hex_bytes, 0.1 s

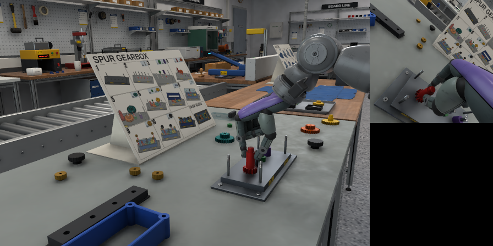R 135 224 600, -1 100 -1, -85 0 53, 0, tips 15 36 121, 16 63 122, 7 33 70, -8 28 64, -17 31 56. Base. Camera 1137, -1 25 97, 100 2 0

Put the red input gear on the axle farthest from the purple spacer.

8007F9809800800800FFF800800800800800800800800800800800800800800800800800800
